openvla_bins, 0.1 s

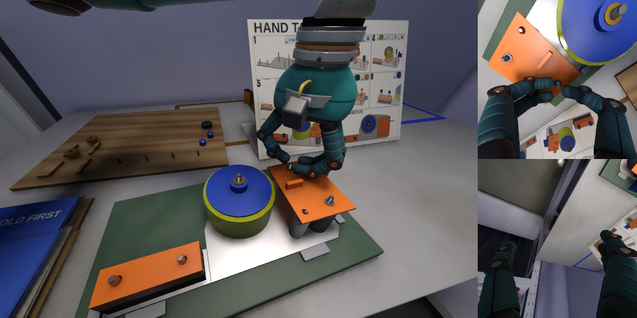R 331 -19 -8, 26 58 77, -66 -48 58, 126, tips 0 -75 146, 12 74 147, -12 74 147. L 87 11 262, 0 77 64, -82 -36 44, 11, tips 0 15 129, 12 -13 131, -12 -13 130. Base. Head 28 40. Camera 255, 0 -77 -64

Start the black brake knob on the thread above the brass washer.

128 128 128 128 128 128 255 128 128 128 128 128 128 128 128 128 128 123 124 128 128 128 21 128 128 128 128 128 128 128 128 128 128 128 128 128 128
